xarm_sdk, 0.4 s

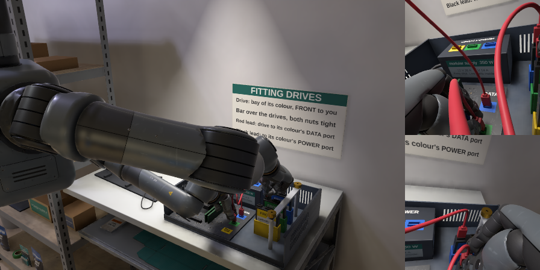R 655 -154 132, 2 37 -93, 99 -14 -4, 0, tips 16 39 123, 24 55 126, 6 44 119, -14 43 56. L 566 -87 46, 33 -16 -93, -56 -83 -5, 0, tips 16 -42 121, 24 -58 126, 6 -45 121, -14 -42 57. Base. Camera 9 -790 636, 51 79 -34, 83 -55 -3
right.set_servo_cartesian([654.8, -153.9, 132.0, -177.8, -21.8, 81.1])
right.set_gripper_position(0)
right.move_thumb(16.4, 39.4, 123.3)
right.move_index(24.2, 55.1, 126.3)
right.move_middle(5.6, 43.5, 119.4)
right.move_ring(-13.5, 42.6, 56.5)
left.set_servo_cartesian([566.1, -87.4, 46.2, -176.7, -21.6, -35.0])
left.set_gripper_position(0)
left.move_thumb(15.7, -42.4, 121.4)
left.move_index(24.4, -57.7, 126.4)
left.move_middle(5.6, -45.3, 120.6)
left.move_ring(-13.5, -42.3, 56.6)
base.move(0.0, 0.0, 0.0)

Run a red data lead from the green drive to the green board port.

right.set_servo_cartesian([653.9, -154.2, 123.9, -177.5, -21.7, 80.9])
right.move_thumb(25.7, 76.3, 103.3)
right.move_index(21.2, 20.1, 107.3)
right.move_middle(5.6, 34.9, 113.3)
right.move_ring(-13.4, 42.6, 56.4)
left.set_servo_cartesian([565.8, -86.9, 39.5, -177.1, -20.9, -34.9])
left.move_thumb(22.7, -78.1, 99.7)
left.move_index(22.4, -28.9, 112.8)
left.move_middle(5.6, -34.3, 113.0)
left.move_ring(-13.3, -41.5, 57.0)
